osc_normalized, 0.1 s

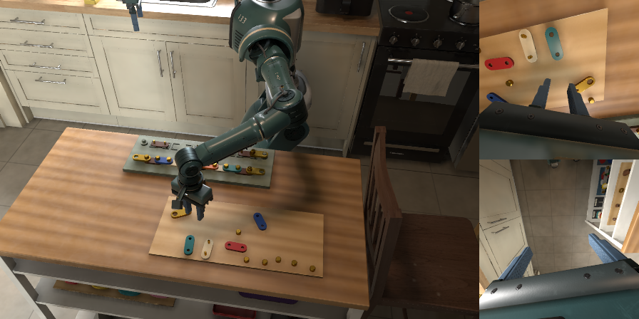R 525 -185 269, 0 0 -100, 0 100 0, 110. L 290 644 78, 0 1 -100, 81 -58 0, 34. Base. Camera 192 1400 1043, -3 -71 -71, -100 5 0

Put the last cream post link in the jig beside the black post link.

[0.000, 0.000, 0.000, 0.000, 0.000, 0.000, -1.00, -0.053, 0.130, -0.009, 0.001, 0.007, 0.110, 0.39, 0.000, 0.000, 0.000]
